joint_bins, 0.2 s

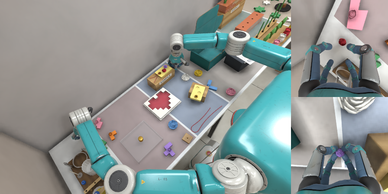R joints 87 23 -68 50 74 -91 3, 618 -133 14, 10 -12 -99, 77 64 0, 19, tips 0 -14 122, 16 0 122, 0 18 123, -16 0 123. L joints 71 67 -58 62 -107 79 -87, 614 533 60, 28 20 -94, -10 -97 -24, 52, tips 0 33 123, 33 0 123, 0 -33 123, -32 0 123. Torso joints 367. Base. Camera 110 453 822, 48 -30 -82, -67 -74 -12

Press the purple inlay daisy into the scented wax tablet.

129 128 128 127 128 128 128 7 128 128 128 128 128 128 128 128 128 128 128 128 128 128 128 128 128 128 128 105 128 128 128 128 128 128 128 128 128 128 128 128 128 128 128 128
